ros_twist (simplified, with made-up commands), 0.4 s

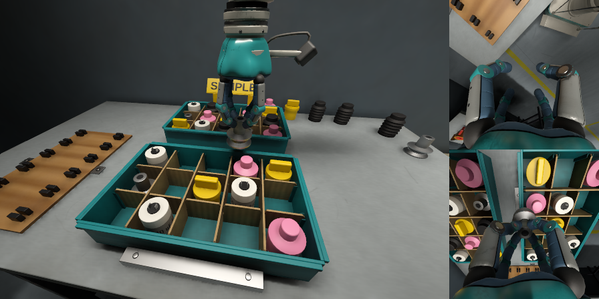R 402 -170 141, -1 0 -100, -22 98 0, 17, tips 0 -14 123, 16 0 123, 0 17 123, -15 0 122. L 391 365 198, 1 0 -100, -50 -87 0, 56, tips 0 35 123, 35 0 123, 0 -34 123, -35 0 123. Base. Head -23 37. Camera 157 -34 279, 74 -31 -60, -39 -92 0

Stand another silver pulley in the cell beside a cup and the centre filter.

right_twist: {linear: {x: -0.004, y: 0.116, z: -0.025}, angular: {x: 0.00, y: 0.00, z: 0.00}}
right_gripper: {position: 0.002}
right_thumb: {thumb_x: 0.000, thumb_y: 0.000, thumb_z: 0.000}
right_index: {index_x: 0.000, index_y: 0.000, index_z: 0.000}
right_middle: {middle_x: 0.000, middle_y: 0.000, middle_z: 0.000}
right_ring: {ring_x: 0.000, ring_y: 0.000, ring_z: 0.000}
left_twist: {linear: {x: 0.000, y: 0.000, z: 0.000}, angular: {x: 0.00, y: 0.00, z: 0.00}}
left_gripper: {position: 0.056}
left_thumb: {thumb_x: 0.000, thumb_y: 0.000, thumb_z: 0.000}
left_index: {index_x: 0.000, index_y: 0.000, index_z: 0.000}
left_middle: {middle_x: 0.000, middle_y: 0.000, middle_z: 0.000}
left_ring: {ring_x: 0.000, ring_y: 0.000, ring_z: 0.000}
cmd_vel: {linear: {x: 0.000, y: 0.000}, angular: {z: 0.000}}
head: {pan: 0.00, tilt: 0.00}
